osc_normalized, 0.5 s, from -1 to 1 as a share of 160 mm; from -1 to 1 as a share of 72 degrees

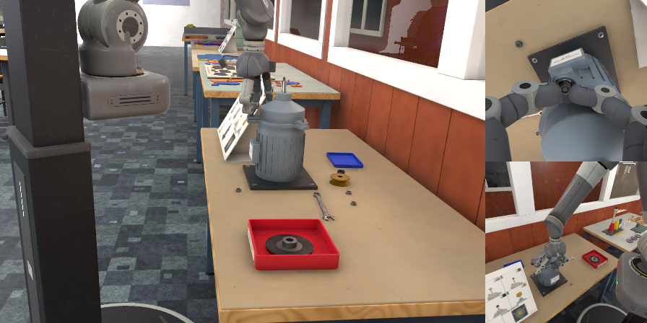R 483 50 208, 1 0 -100, 80 61 0, 6, tips 0 -17 158, 30 108 170, 0 13 161, -30 106 171. Base. Camera -317 -1035 488, 55 77 -31, 82 -57 4

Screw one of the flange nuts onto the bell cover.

[-0.004, 0.007, -0.002, -0.001, 0.000, 0.584, 1.00, 0.000, -0.019, 0.006, 0.000, 0.085, -0.066, 0.000, 0.030, 0.014, 0.000, 0.118, -0.086, 0.000, 0.000, 0.000]
